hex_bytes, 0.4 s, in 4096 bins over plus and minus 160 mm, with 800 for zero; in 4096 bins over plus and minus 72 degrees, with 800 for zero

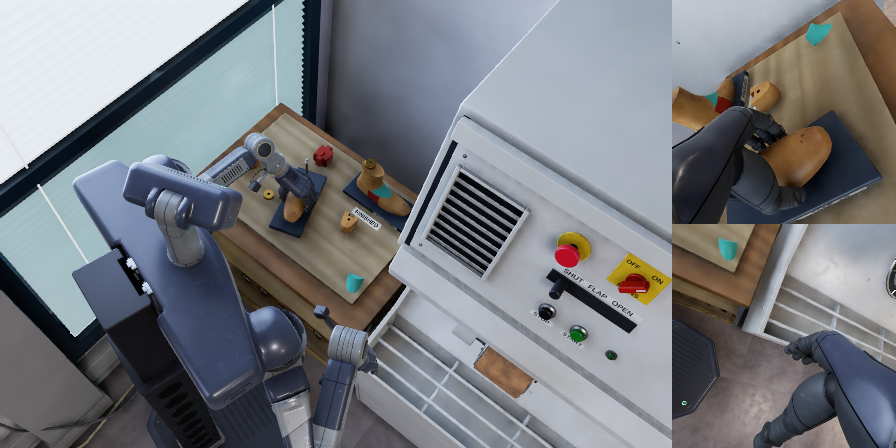R 93 1428 439, -34 91 -25, 73 42 53, 96, tips 15 -12 123, 21 106 124, 4 106 125, -13 107 122, -28 104 102. L -31 1603 995, -1 100 1, -94 -1 34, 53, tips 14 -12 125, 22 -81 126, 4 -80 125, -12 -78 122, -28 -76 109. Base. Camera 1666, 5 86 50, 100 -6 0

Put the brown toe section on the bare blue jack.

8008008008008008000008008008008008008008008008008008008008008008007FF80684E7FE8027F9998800800800800800800800800800800800800800800800800800800
